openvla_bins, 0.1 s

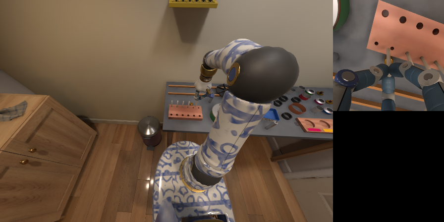R 199 -82 692, 1 55 83, -97 -21 15, 2, tips 0 -7 146, 8 4 146, -9 5 146. Base. Camera 672, 0 -56 -83

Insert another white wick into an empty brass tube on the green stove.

146 130 119 128 130 130 4 128 128 128 128 128 128 128 128 128 128 128 128
